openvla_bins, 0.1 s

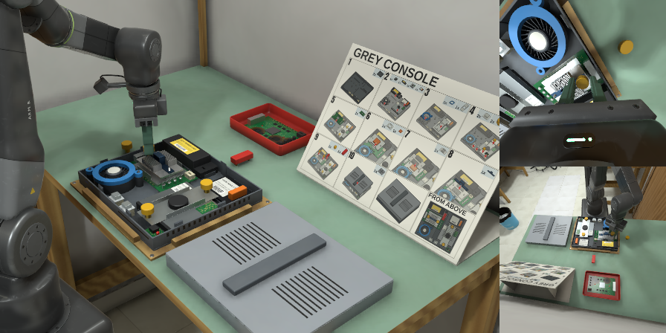R -222 -47 1392, 0 86 51, -17 -51 85, 28. Base. Camera 734, 0 -86 -52

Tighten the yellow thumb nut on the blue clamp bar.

128 128 128 129 94 107 66 128 128 128
